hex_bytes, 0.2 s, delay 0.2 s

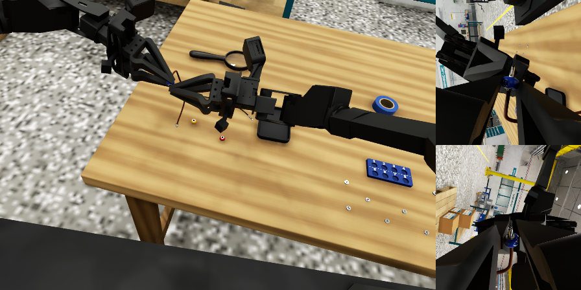R -40 359 390, -99 -3 14, -4 -87 -49, 16. L -56 350 407, 86 31 -40, -17 92 36, 13. Camera 565, 7 79 60, 100 -8 0

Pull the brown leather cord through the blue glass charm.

7F27F880A80D7FC813C287F68087F37FB7F47FDF6B
